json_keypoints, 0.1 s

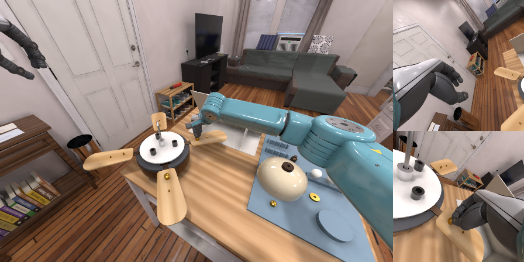R 626 -4 155, 1 1 -100, 94 34 1, 0, tips 15 41 123, 21 55 125, 4 52 123. L 506 388 466, 34 1 -94, -94 -5 -34, 26, tips 15 -26 124, 21 -68 125, 5 -68 125. Base. Head 0 39. Camera 172 0 545, 78 0 -63, 0 -100 0
{"right": {"points": [625.0, -4.5, 274.7, 616.6, -7.1, 154.7, 635.4, -0.4, 154.9], "thumb": [15.3, 41.4, 123.2], "index": [20.7, 54.6, 125.1], "middle": [4.4, 51.8, 123.0]}, "left": {"points": [464.3, 386.9, 579.0, 483.9, 387.1, 458.4, 527.4, 389.4, 474.4], "thumb": [15.1, -26.4, 124.2], "index": [21.4, -67.6, 125.0], "middle": [4.6, -67.9, 125.3]}, "base": [0.0, 0.0, 0.000], "head": [0.000, 0.681]}

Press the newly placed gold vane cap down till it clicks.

{"right": {"points": [625.2, -5.4, 258.7, 615.4, -8.1, 138.8, 634.2, -1.4, 138.7], "thumb": [15.3, 43.4, 122.2], "index": [20.7, 52.6, 124.1], "middle": [4.4, 53.8, 124.0]}, "left": {"points": [465.9, 387.1, 578.6, 485.4, 387.4, 457.9, 528.7, 389.7, 473.8], "thumb": [14.9, -26.1, 124.2], "index": [21.4, -68.2, 125.0], "middle": [4.5, -67.4, 125.2]}, "base": [0.1, 0.0, 0.000], "head": [-0.001, 0.682]}
